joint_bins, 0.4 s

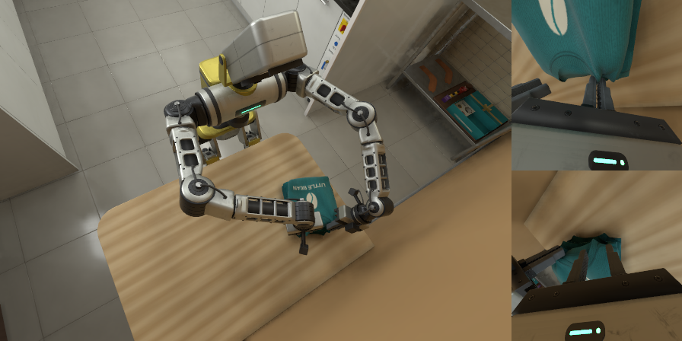R joints 104 17 -105 78 -77 64 -100, 540 -8 916, 19 25 -95, -33 -89 -30, 33. L joints 106 14 -132 50 -27 70 154, 579 100 888, -8 -39 -92, 66 67 -35, 4. Torso joints 330. Base. Camera 543 -330 1768, -30 30 -91, 50 86 12

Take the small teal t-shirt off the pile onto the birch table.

126 112 126 108 131 141 123 77 113 124 140 96 139 157 106 14 128 128 128 128
